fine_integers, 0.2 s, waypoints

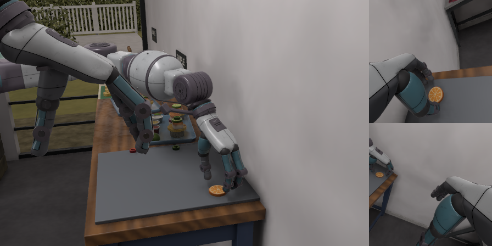R 582 -329 312, 1 0 -100, 100 0 1, 119, tips 21 -14 152, 30 130 154, 6 130 155. L 827 13 50, 0 0 -100, -58 81 0, 59, tips 21 -19 153, 34 -98 154, 9 -98 154. Camera 679 -805 496, 7 94 -33, 100 -9 -3
58201,-32889,31214,22141,22181,173,11900,2131,-1359,15191,2994,12960,15360,576,13028,15451,82656,1264,5039,9628,-29858,25,5884,2119,-1861,15313,3382,-9759,15429,909,-9811,15406

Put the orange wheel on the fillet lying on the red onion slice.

58212,-32896,31228,22141,22182,172,11900,2124,-1353,15192,2996,12954,15362,572,13023,15453,82657,1267,4639,9627,-29861,24,5908,2150,-1874,15313,3386,-9709,15430,904,-9742,15400
